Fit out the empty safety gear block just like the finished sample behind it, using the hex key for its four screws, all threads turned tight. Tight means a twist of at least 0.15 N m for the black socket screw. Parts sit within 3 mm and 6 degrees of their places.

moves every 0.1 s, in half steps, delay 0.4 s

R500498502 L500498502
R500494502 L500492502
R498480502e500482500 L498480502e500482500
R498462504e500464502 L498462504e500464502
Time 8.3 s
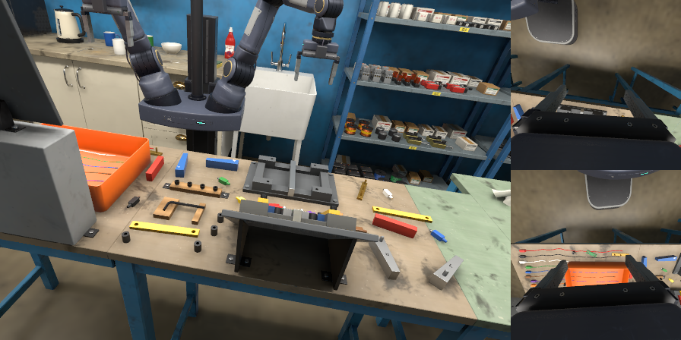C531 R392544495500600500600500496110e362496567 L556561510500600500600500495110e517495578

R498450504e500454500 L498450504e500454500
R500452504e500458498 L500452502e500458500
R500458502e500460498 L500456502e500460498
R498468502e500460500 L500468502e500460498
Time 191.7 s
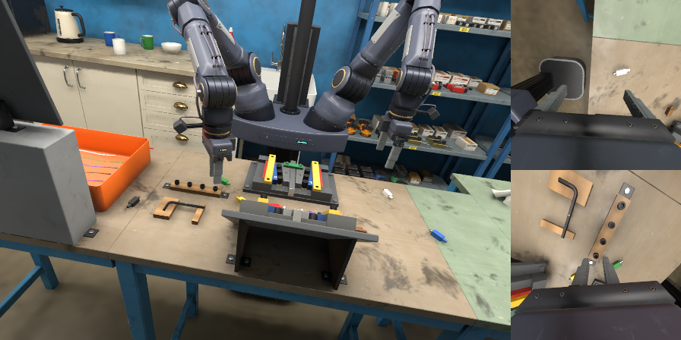C531 R483607415500600500462500593025e455512479 L608596448500600500486500401108e624485504

R500530504
R500520502
R500508502
R500502502
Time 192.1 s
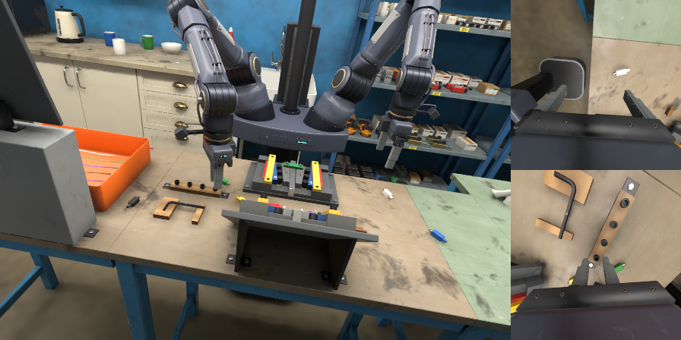C531 R484613415500600500462500593025e455515477 L608596448500600500486500401108e624485504

hold
R500498502500500500475
hold
hold
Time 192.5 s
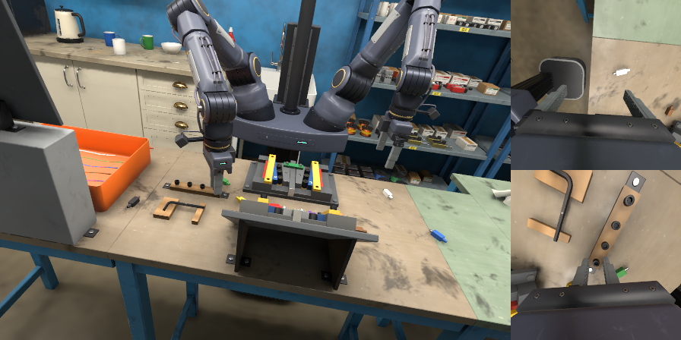C531 R484615415500600500462500593025e455516476 L608596448500600500486500401108e624485504

hold
hold
hold
hold
hold
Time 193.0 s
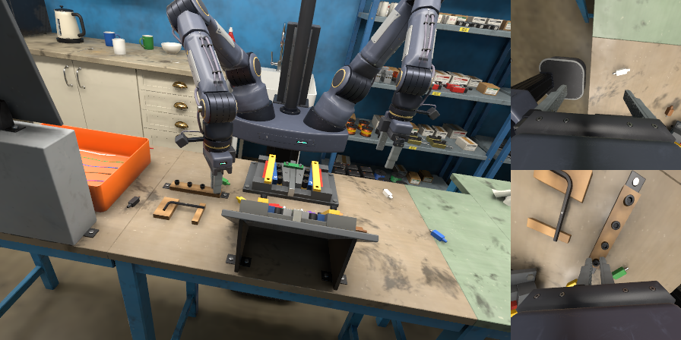C531 R484615415500600500462500593012e455516476 L608596448500600500486500401108e624485504

R500488502500492500500
R500474502500480500500
R500452502500464500500
R502436502500448500500
R508430502500440500500e488488518
R520434502500436500500
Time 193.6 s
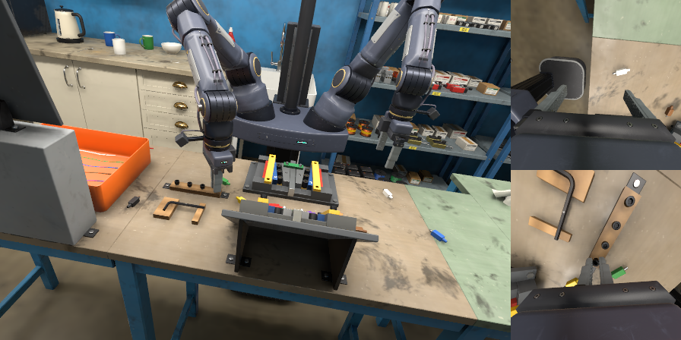C531 R484614415500600500458500591012e455516476 L608597448500600500486500401108e624485504

R550448502500430500500
R586466503500426500500
R614482505500424500500
R630490505500422500500
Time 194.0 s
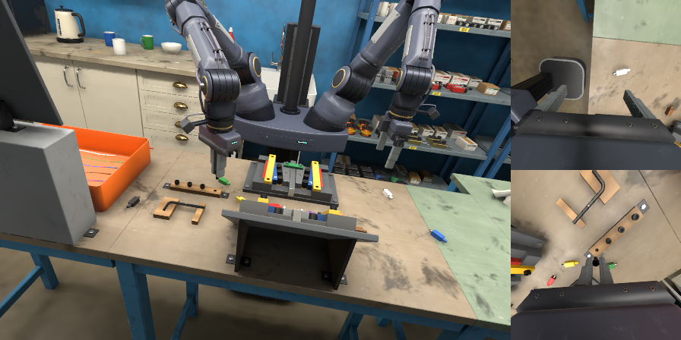C531 R486599415500600500423500564012e453512480 L608596448500600500486500401108e624485504

R634494505500422498500
R632494505500422498500
R634494507500420500500
R628494505498424500500
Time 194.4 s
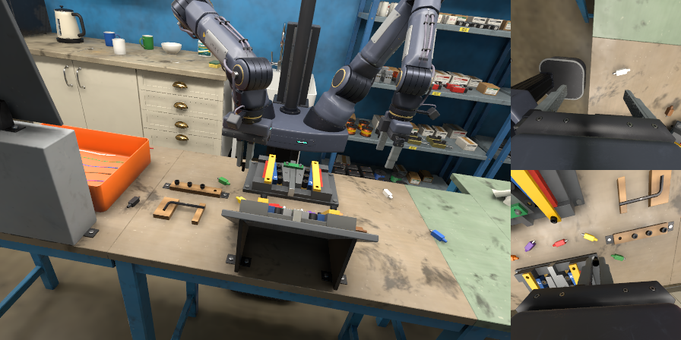C531 R508594415500600500401500511012e462513474 L608596448500600500486500401108e624485504

R618498505498430498500
R598502505500442498500e566534472
R564514504500462498500
R530522502498480500500
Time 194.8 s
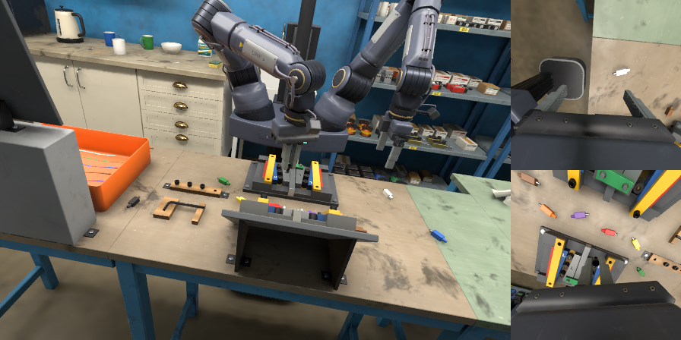C531 R537593416499600501411500454012e478519465 L608597448500600500486500401108e624485504

R508520502
R500512504
R498506502
hold
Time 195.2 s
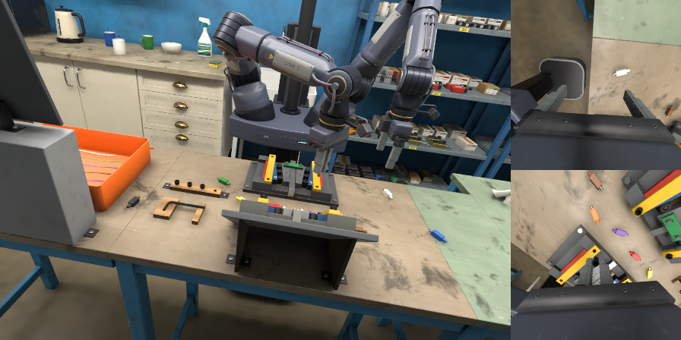C531 R552595417500600501429500430012e488524461 L608597448500600500486500401108e624485504

hold
hold
hold
hold
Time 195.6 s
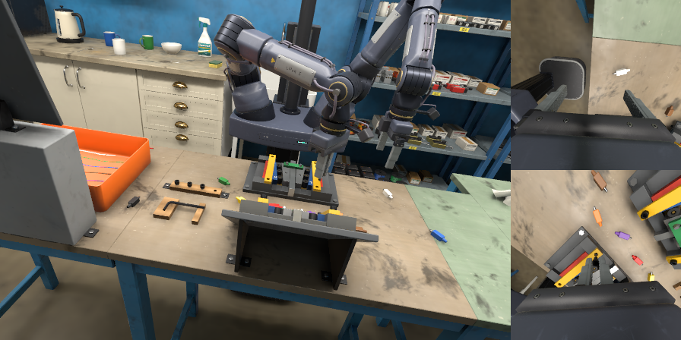C531 R553598417500600500430500429012e489525460 L608597448500600500486500401108e624485504

hold
hold
hold
R496498502
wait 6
R498500504
R498502506500498500500
R498504504
R498506502
R498508502
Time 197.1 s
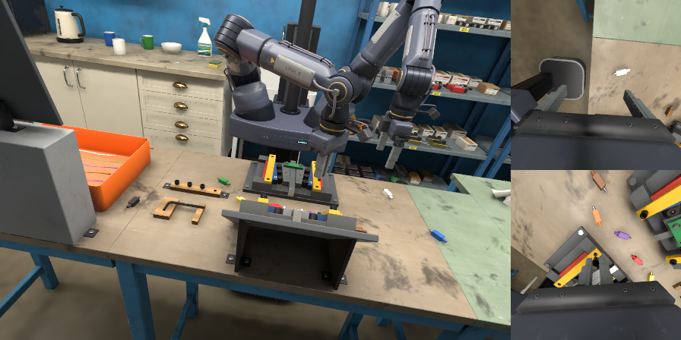C531 R552598416500600500430500429012e488525460 L608597448500600500486500401108e624485504

R498508504
R500508504
R500508502
R498508502
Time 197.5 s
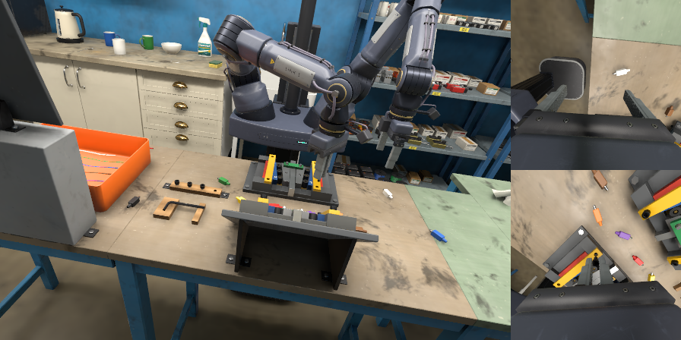C531 R552599417500600500430500428012e488525460 L608597448500600500486500401108e624485504

R498508502
R498508502
R498508502
R498508502
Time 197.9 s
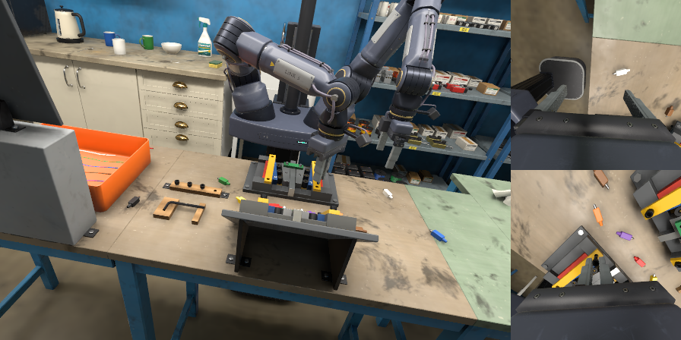C531 R552601417500600500430500428012e488526459 L608597448500600500486500401108e624485504

R498508502
R498508502
R500508502
R500506502
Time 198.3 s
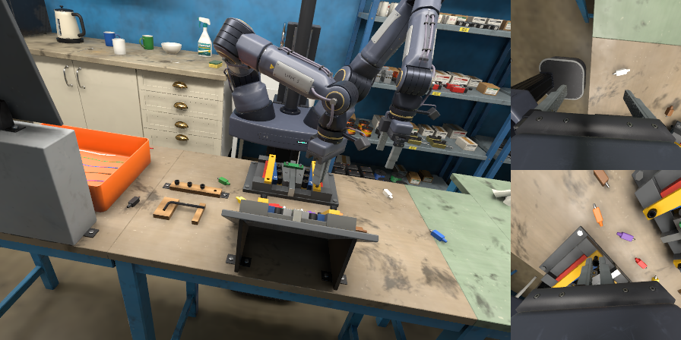C531 R552604417500600500430500428012e488527459 L608597448500600500486500401108e624485504

hold
hold
R498502504500546498500
R498502504500594498500
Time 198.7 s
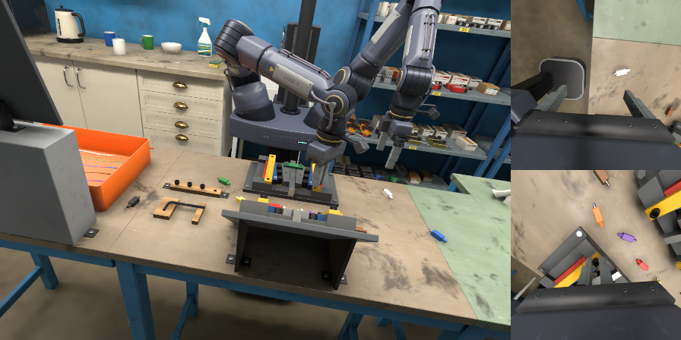C531 R552606417500600500430500428012e489528459 L608597448500600500486500401108e624485504

R498502504500614500500e512486506
R498502504502616500500
R498502502502614500500
R498502502500612500500
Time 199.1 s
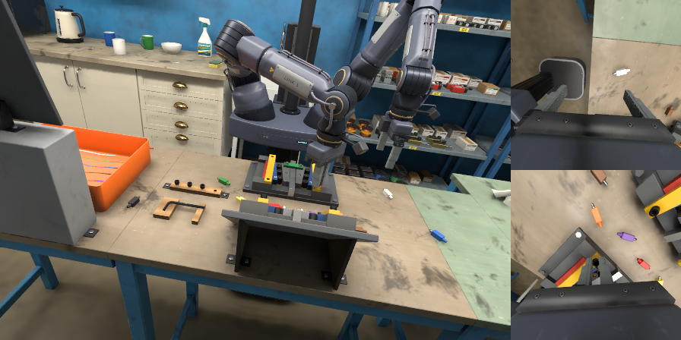C531 R552606417500600500422500437012e489527459 L608597448500600500486500401108e624485504

R498502502500616502500
R498502502500616502500
R496502502500614500500e516486508
R496502502500614500500
